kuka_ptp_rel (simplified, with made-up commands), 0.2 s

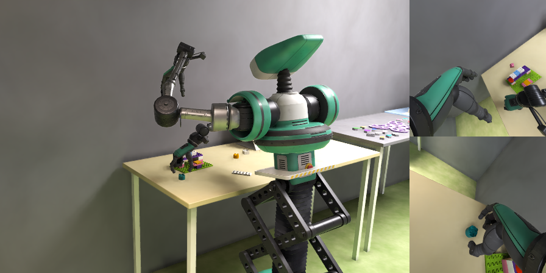R joints 78 -6 -87 67 68 -49 -1, 462 248 790, 1 1 -100, 27 96 1, 41, tips 15 8 119, 15 85 120, 6 43 74, -10 40 66, -22 39 59. L joints 98 60 -45 110 76 -106 41, 489 263 1164, 0 0 -100, -100 0 0, 96, tips 15 12 123, 21 -106 124, 4 -106 125, -13 -107 122, -28 -104 102. Torso joints 202. Base. Camera -1095 1210 1428, 79 -56 -25, -57 -82 2

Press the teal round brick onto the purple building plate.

R: PTP_REL {A1 -1.57, A2 -0.21, A3 -0.54, A4 -1.45, A5 -0.52, A6 1.39, A7 -1.14}
R: GRIP(35.6)
R: SET_thumb({thumb_x 0.1, thumb_y 1.3, thumb_z -3.2})
R: SET_index({index_x 0.0, index_y -1.1, index_z -1.8})
